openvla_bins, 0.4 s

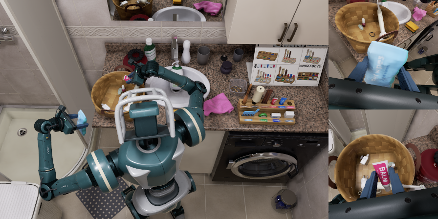R -191 -165 1560, -63 18 76, 18 -91 37, 27. L -416 56 1448, 61 -9 79, 64 64 -42, 61. Base. Camera 2327, -2 -54 -84

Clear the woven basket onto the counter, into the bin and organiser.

147 125 116 108 125 198 54 128 128 128 128 128 128 137 128 128 128
